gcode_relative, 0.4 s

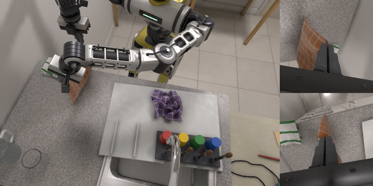R 366 -207 398, 0 0 -100, -33 94 0, 1. L 561 -131 403, 17 -47 -87, 29 -82 50, 2. Base. Camera 730 299 1011, -41 -22 -89, -52 85 3

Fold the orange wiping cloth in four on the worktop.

T1 G91 G1 X4.1 Y-2.9 Z14.2 A0.0 B0.0 C0.0 S1.2
T2 G91 G1 X3.0 Y-1.6 Z16.3 A-1.2 B-0.5 C0.0 S0.5
